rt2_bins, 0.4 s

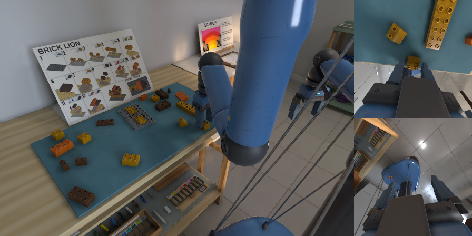R 246 -251 40, 0 0 -100, -21 -98 0, 94. L 361 133 39, -1 0 -100, 29 -96 0, 46. Camera -216 516 539, 74 -34 -58, -41 -91 2

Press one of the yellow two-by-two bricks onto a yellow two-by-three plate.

0 128 128 128 128 128 128 0 128 128 121 128 128 128 199
